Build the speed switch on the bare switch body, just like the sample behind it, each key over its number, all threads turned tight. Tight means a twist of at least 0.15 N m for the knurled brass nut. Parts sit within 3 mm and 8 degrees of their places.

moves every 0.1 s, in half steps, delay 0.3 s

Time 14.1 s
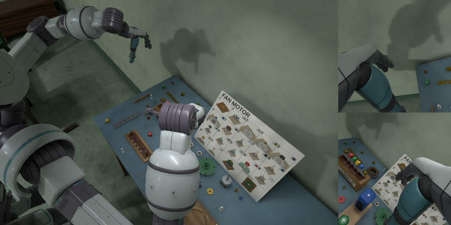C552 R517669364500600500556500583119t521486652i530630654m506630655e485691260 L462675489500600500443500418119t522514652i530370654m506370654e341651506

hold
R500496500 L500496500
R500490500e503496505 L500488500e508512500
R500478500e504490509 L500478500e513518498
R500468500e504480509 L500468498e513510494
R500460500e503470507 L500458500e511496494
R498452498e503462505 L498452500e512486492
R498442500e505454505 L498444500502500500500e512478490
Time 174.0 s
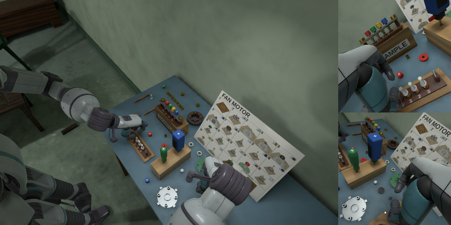C552 R527699326470595490533520592008t524538633i526578636m509554592e464689235 L457731401505600504419506441008t524462633i526422636m509446593e343695456

L518488616497500500500e470446550
L517498618497500500500e469450544
L518502619499500502500e472452536
L518508619499500502500e476456530
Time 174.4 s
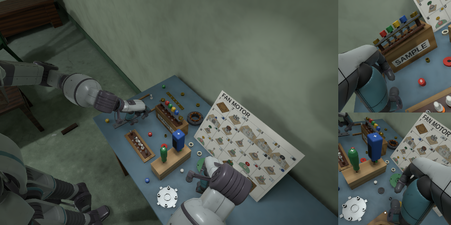C552 R527699326470595490533520592008t524538633i526578636m509554592e464689235 L460727421503600503419504441008t524462633i526422636m509446593e339686465

L518518616e479462526
L516526615497500500500
L517528613
L515530606500500500500
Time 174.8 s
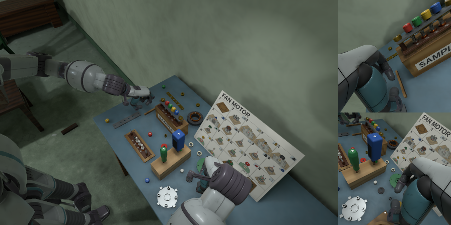C552 R527699326470595490533520592008t524538633i526578636m509554592e464689235 L464728445502600501419502441008t524462633i526422636m509446593e334676473

L513538593499500502500
L510540569
L506534546
L504524522
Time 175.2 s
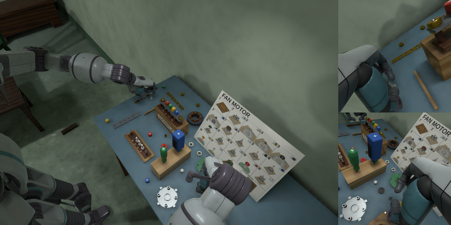C552 R527699326470595490533520592008t524538633i526578636m509554592e464689235 L468735469500600500419500441008t524462633i526422636m509446593e332671477

L501510508
hold
hold
hold
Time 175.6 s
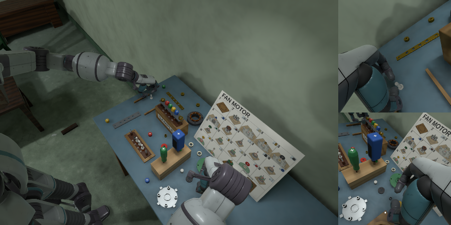C552 R527699326470595490533520592008t524538633i526578636m509554592e464689235 L469740476500600499419500441008t524462633i526422636m509446593e332671477

L506508502
L511518505
L511526505
L508526503
